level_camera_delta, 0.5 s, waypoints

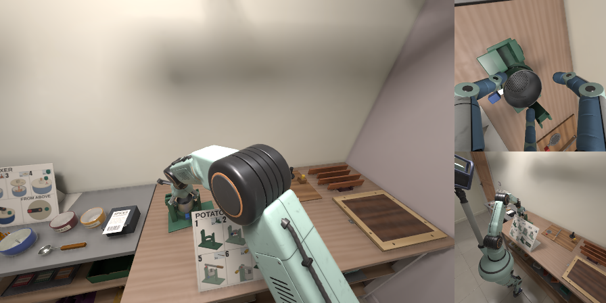R -210 562 511, -16 90 40, 62 -22 75, 86, tips 0 -51 147, 44 25 146, -45 26 147. Base. Camera 731, 0 53 85, 100 0 0

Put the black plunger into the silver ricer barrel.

R508443490500500500501t500500500i500500500m500500500 B500500500
